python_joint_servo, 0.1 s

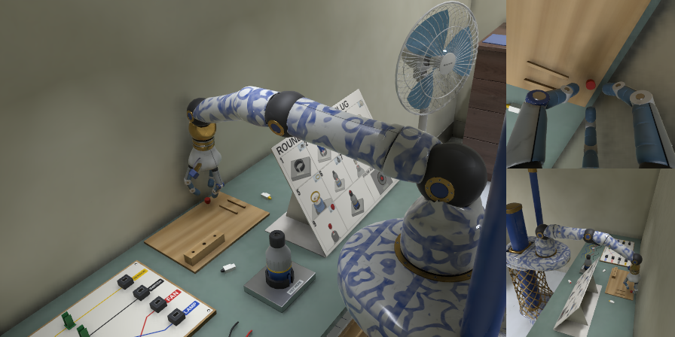R joints -2 78 -19 34 20 64 -6, 734 -40 55, 10 -1 -100, 99 -7 10, 41, tips 0 -28 147, 25 15 147, -25 15 147. Torso joints 588. Base. Camera -148 714 795, 58 -63 -51, -76 -64 -8
arm.servo_j([-0.037, 1.358, -0.332, 0.601, 0.357, 1.116, -0.096])
arm.gripper.move(0.041)
arm.move_thumb(0.000, -0.028, 0.147)
arm.move_index(0.025, 0.015, 0.147)
arm.move_middle(-0.025, 0.015, 0.147)
torso.move(0.588)
base.move(0.000, 0.000, 0.000)

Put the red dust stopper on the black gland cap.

arm.servo_j([-0.035, 1.386, -0.323, 0.584, 0.360, 1.105, -0.102])
arm.gripper.move(0.030)
arm.move_thumb(0.000, -0.022, 0.147)
arm.move_index(0.020, 0.012, 0.147)
arm.move_middle(-0.020, 0.012, 0.147)
